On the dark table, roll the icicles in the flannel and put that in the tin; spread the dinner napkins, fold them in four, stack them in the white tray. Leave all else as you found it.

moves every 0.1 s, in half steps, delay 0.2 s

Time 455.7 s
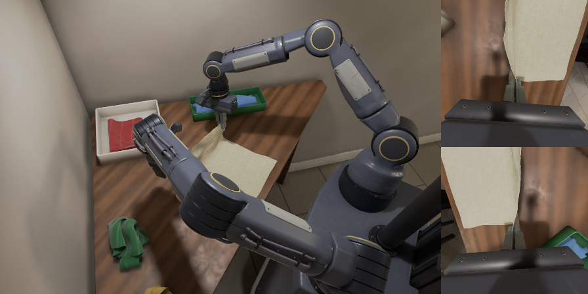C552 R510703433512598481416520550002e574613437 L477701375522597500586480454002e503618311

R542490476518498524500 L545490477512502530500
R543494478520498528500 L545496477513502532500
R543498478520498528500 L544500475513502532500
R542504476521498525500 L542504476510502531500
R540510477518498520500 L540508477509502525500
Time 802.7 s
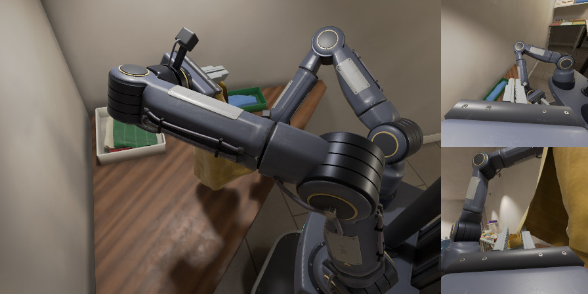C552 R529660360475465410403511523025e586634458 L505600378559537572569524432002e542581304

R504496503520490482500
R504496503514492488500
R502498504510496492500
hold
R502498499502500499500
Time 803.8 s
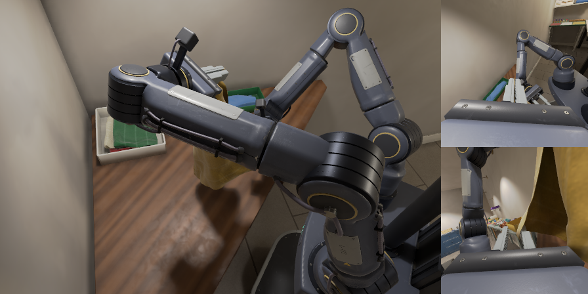C552 R530659362479486403404523518025e591616452 L505600378558537572569524432002e542581304

R502488504
hold
hold
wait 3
R502500499500500500496
R500500500
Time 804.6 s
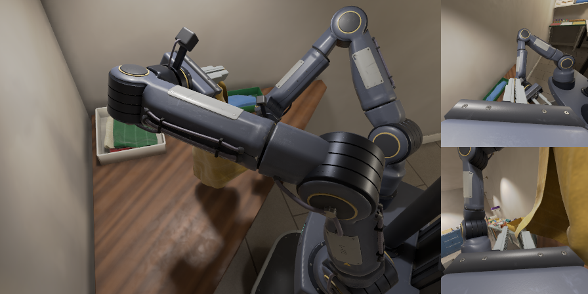C552 R530658363479486403404523518025e592615451 L505600378558537572569524432002e542581304

R498498501
R497498499
hold
R502500499500500500496
hold
R502498499500500500496
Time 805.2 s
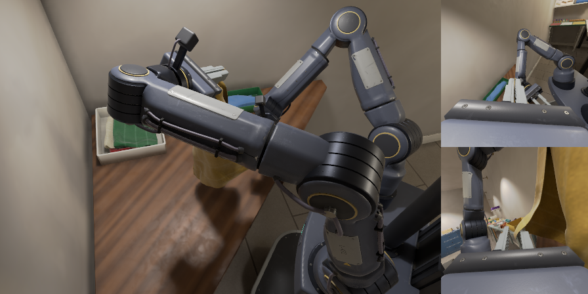C552 R529658363479486403404523517017e592615451 L505600378558537572569524432002e542581304

hold
R502498499500500500496
hold
R502500499500500500497
hold
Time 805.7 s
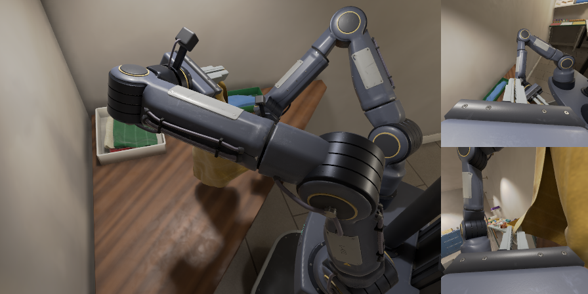C552 R529658363479486403404523517009e592615451 L505600378558537572569524432002e542581304

R502498499500500500497
R502498499
hold
R502500499500500500505
hold
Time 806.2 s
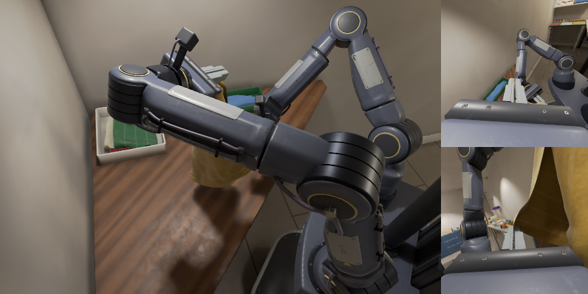C552 R529658363479486403404523517002e592615451 L505600378558537572569524432002e542581304

hold
hold
hold
hold
hold
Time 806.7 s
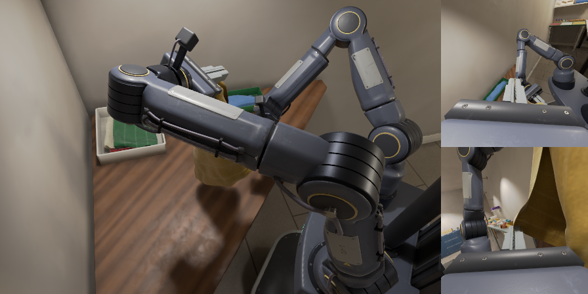C552 R529658363479486403404523517002e592615451 L505600378558537572569524432002e542581304

hold
hold
hold
hold
hold
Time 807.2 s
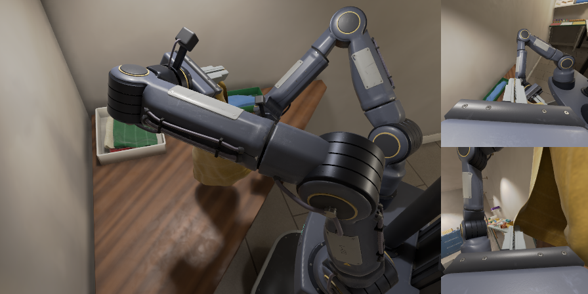C552 R529658363479486403404523517002e592615451 L505600378558537572569524432002e542581304

R502498499501500502500
R497496506505502504500 L501500493
R491492516511504508500 L497502486500498500500
R484490529517508511500e521464484 L493502479499496498500
R478488539524512514500e529458482 L489504472499496498500
R475484541526512518500e532462483 L488506470498496496500
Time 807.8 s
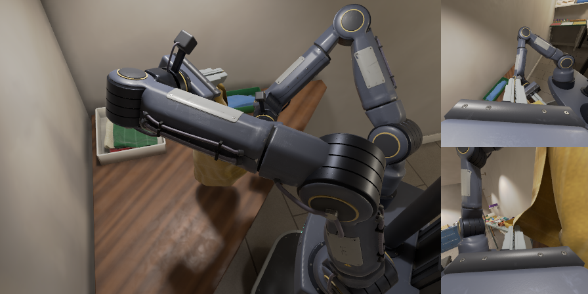C552 R527657367476493403404516522002e595610449 L504601376558537573570523433002e542581303

R474484544526512518500 L488508470496494497500
R477486545526512518500 L488510470496494497500
R478486546527512517500 L491512471499494498500
R478484546529512511500 L491516471498494496500
R478482548531512506500 L491520471500494496500
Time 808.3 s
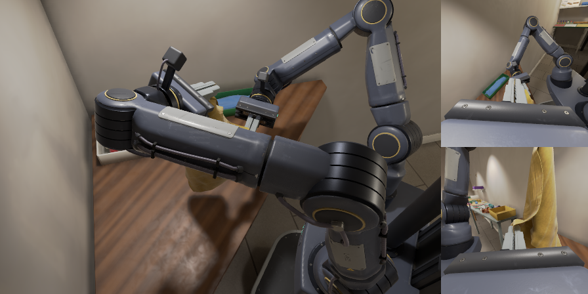C552 R521653378466510406406496533002e602602446 L500603368555537575574520435002e542581301

R479480550531510503500 L492526473500492496500
R481480549533510502500 L493530474499492494500
R485478547534510500500 L495532478499492494500
R490476544532508501500 L496534484499494494500
R494474540532504505500 L500532491500494496500
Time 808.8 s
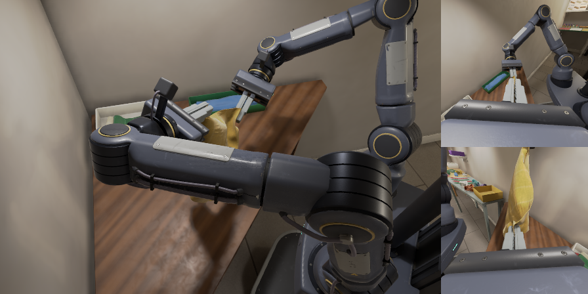C552 R514648392456535417410480539002e609593438 L497610361552535578579515441002e543581297

R498476530533500507500 L503526496500496496500
R504478523532496508500 L504522498501498497500
R503478519532494508500 L503520501501498497500
R505476518533494510500 L504520503501498497500
R507474517533492510500 L505520502500498496500
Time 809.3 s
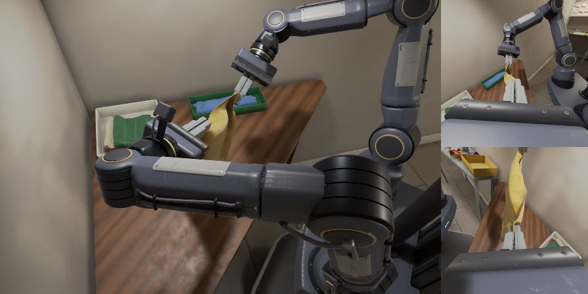C552 R513641402453558433412463530002e615586429 L497619360550533580582512444002e542581296

R509474516533492510500 L506520503500498496500
R509474516533494510500 L505520504501498497500
R509474513533494510500 L506520506501496497500e499500510
R509474513532492508500 L507520508
R509474516532492508500 L508518507501498497500
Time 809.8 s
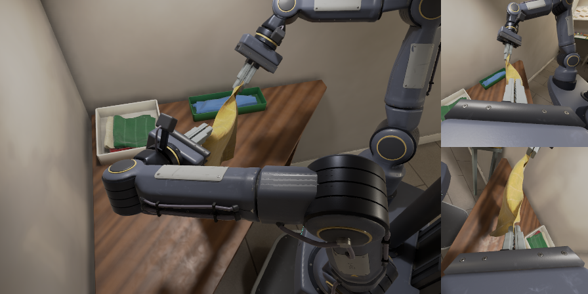C552 R515635406451571449414450512002e620583425 L498624361549530582584509446002e542582296

R509474516533492510500 L507518508501498497500
R509474513533494510500 L508518510501498497500
R508474511533492510500 L508518511501498497500
R508478511532490508500 L508516510501498497500
R506480511532490508500 L508514510503498496500
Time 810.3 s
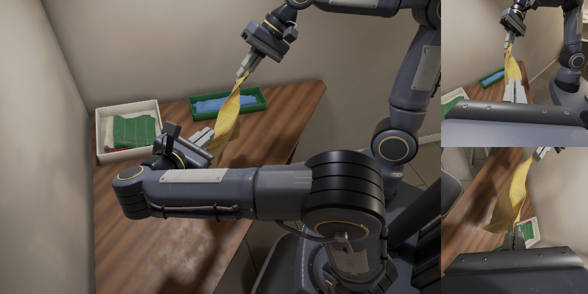C552 R517628410448580469419443489002e625581420 L499630363548529583585507448002e541582298

R505482509530488509500 L508512510
R506484506530486509500 L508510510501498497500
R507486508532486508500 L508510510501498497500
R506486506532486508500 L508510510502498499500
R506484506532486508500 L508510510502498499500
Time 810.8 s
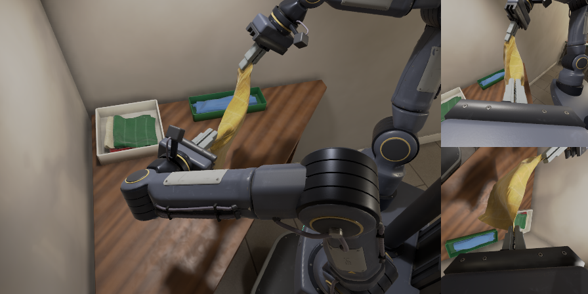C552 R518623413444582489427444461002e629580417 L501634366547526584586505450002e540582299

R506484506529486507500 L508508510503498496500
R506484506530486509500 L508510511
R504486507532486508500 L508510511501498497500
R507486508532486508500 L508508511
R506486506529486507500 L508508511502498499500
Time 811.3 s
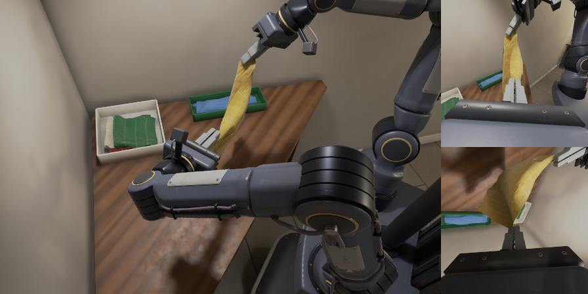C552 R519619415438579505438455436002e633579415 L502637370547523585587504451002e539583300

R506484506529486507500 L508508511504498498500
R506484506530486509500 L508508511503498496500
R506486506530486509500 L508508511
R506484506532486508500 L509508513502498499500
R504486507532488508500 L509508513504498498500
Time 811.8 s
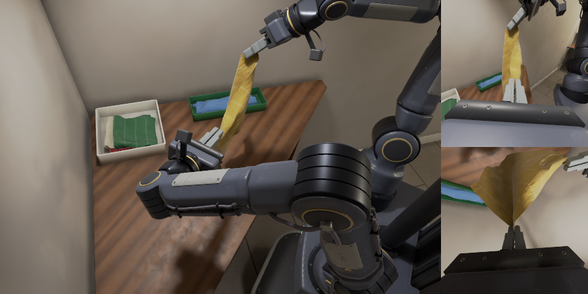C552 R520616417431571517450472418002e638579412 L504640373546521586588503453002e539583302

R504486507532486508500 L508508511
R506486506529486507500 L508508510501498497500
R506486506527488508500 L508508511501498497500
R505488504522490506500 L507506508
R504492503515494503500 L505504504502500499500
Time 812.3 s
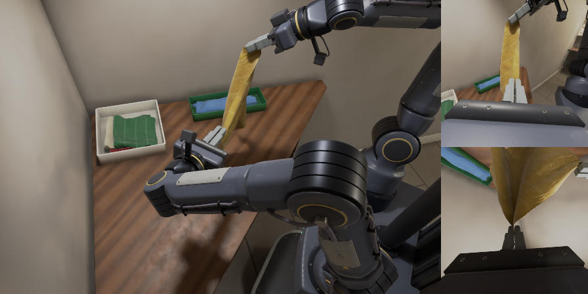C552 R521612419424559527463494407002e643579410 L506642377545518588589502454002e538584303

R503496501 L504500503
hold
hold
hold
hold
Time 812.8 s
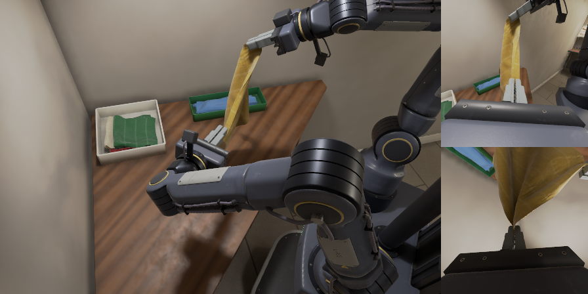C552 R521611420422556529465500406002e644580410 L507643378545517588589502454002e537584304

hold
hold
hold
hold
hold
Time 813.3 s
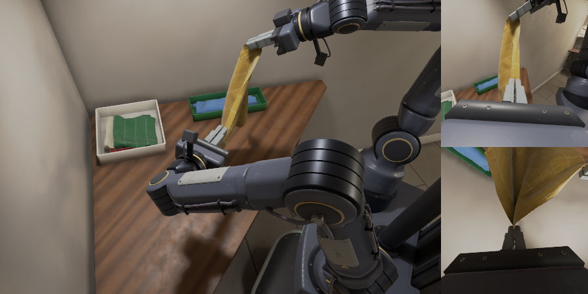C552 R521611420422556529465500406002e644580410 L507643378545517588589502454002e537584304

hold
R502498499501498502500
hold
R502498499500500500500
hold
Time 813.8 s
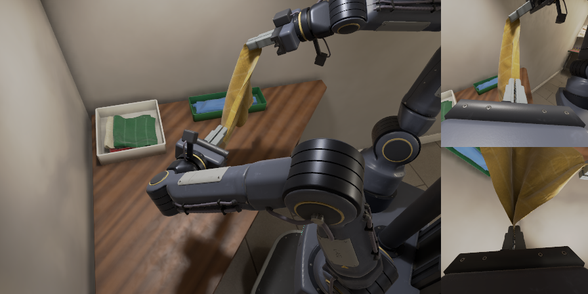C552 R521611420422556528466500406002e645580410 L507643378545517588589502454002e537584304

hold
hold
hold
hold
hold
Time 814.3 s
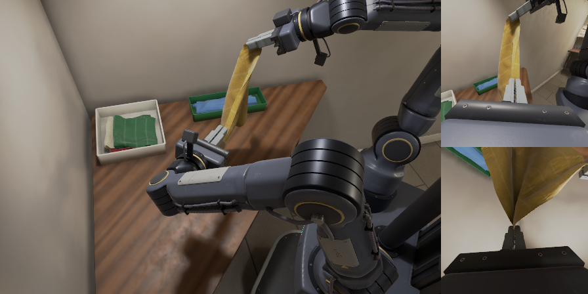C552 R521611420422556528466500406002e644580410 L507643378545517588589502454002e537584304

hold
hold
hold
hold
hold
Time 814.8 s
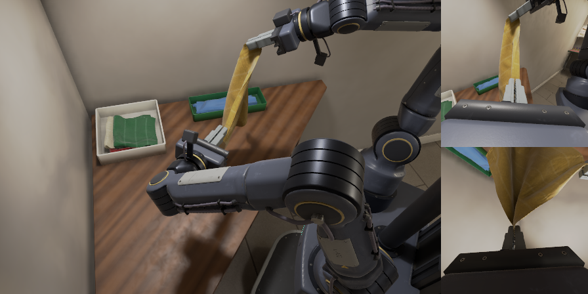C552 R521611420422556528466500406002e644580410 L507643378545517588589502454002e537584304

hold
L505510504502500499500e494504515
L507522512503500496500
L510534518504500495500
L510538522506500494500
L512538523507502496500
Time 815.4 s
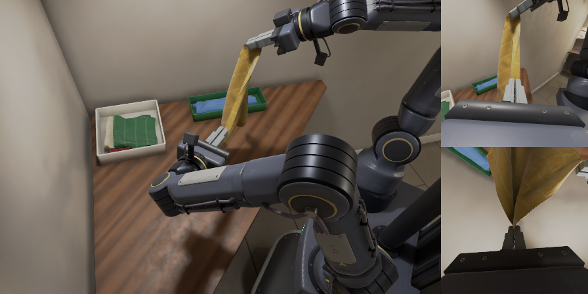C552 R521611420422556528466500406002e644579410 L508647380545514588589501454002e535586307

L513534525505502497500
L512528523505500497500
L512528523505500497500
L513524525505500497500
L513522525504500498500
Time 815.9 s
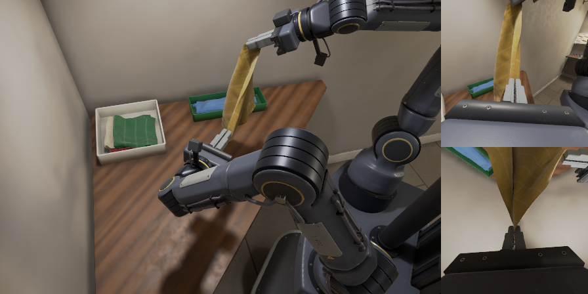C552 R521611420422556528466500406002e644579410 L511656387547507588588500453002e528591315

L512520521504500498500
L510518518
L507510508502500499500e495508516
hold
hold
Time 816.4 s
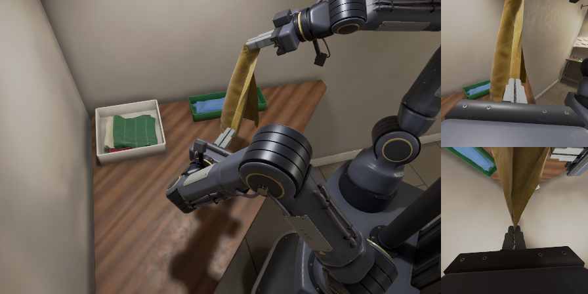C552 R521611420422556528466500406002e644579410 L513661393547503588588500453002e525595320

hold
hold
hold
hold
L501502497498500501540
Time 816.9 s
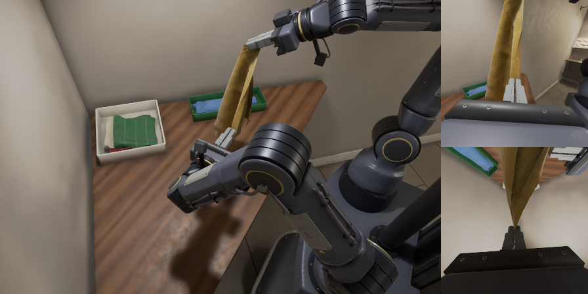C552 R521611420422556528466500406002e644579410 L513661393547503588588500453002e525595320

L501502497498500501540
L500500496498500501540
L500500496498500501540
L501498497499500503535
R504500498
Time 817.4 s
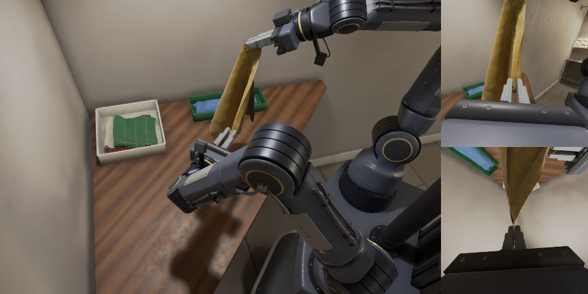C552 R521611420422556528466500406002e644579410 L513661393547503588588499453016e525595320

L502498499500500500500
hold
hold
hold
hold
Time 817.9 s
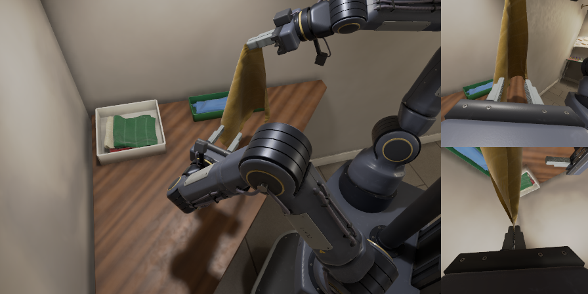C552 R521611420422556528466500406002e645579410 L513661393547504588588500453044e525595320

hold
L500498491
L497500481502500499500
L494502469504498498500
L493506463505498497500
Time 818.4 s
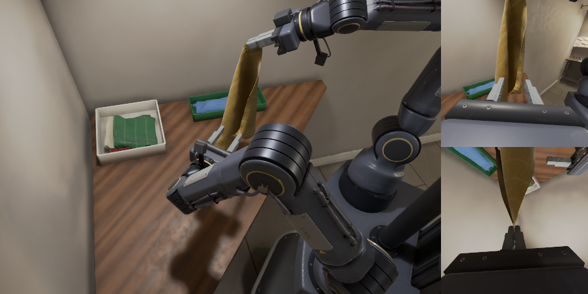C552 R521611420422556528466500406002e645579410 L513661391547503588588500453044e525595320

L495514462504496498500
L500526466502496499500
L505532472
L506538478500498500500
L507536483500496500500e482520510
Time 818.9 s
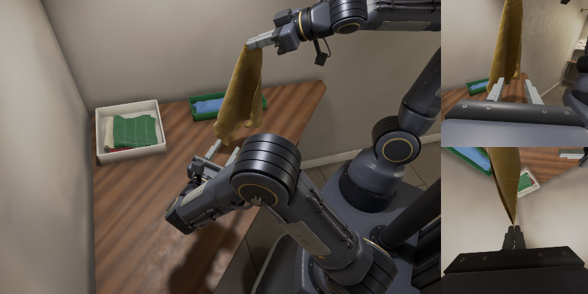C552 R521611420422556528466500406002e645579410 L512667381544500590590500456044e520598316

L506528485e485518510
L504518491
hold
hold
L502498499
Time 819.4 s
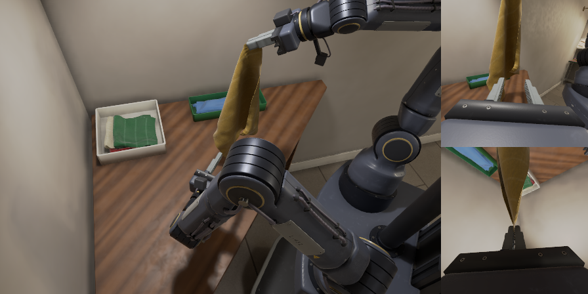C552 R521611420422556528466500406002e645579410 L513674378543500590590499457044e517602318

hold
hold
hold
hold
hold
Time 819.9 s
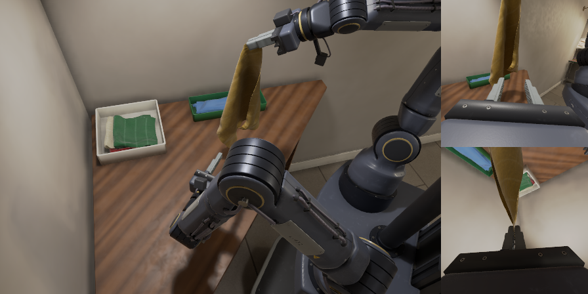C552 R521611420422556528466500406002e645579410 L513674378543500590590499457044e517602318

hold
hold
hold
hold
hold
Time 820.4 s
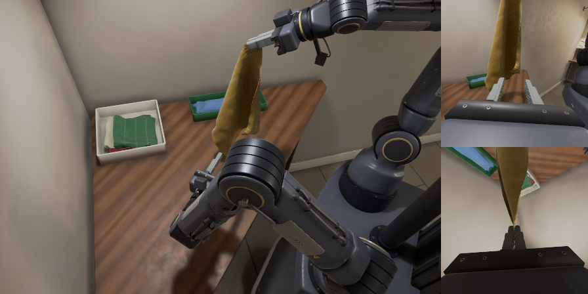C552 R521611420422556528466500406002e645579410 L513674378543500590590499457044e517602318

hold
hold
hold
hold
hold
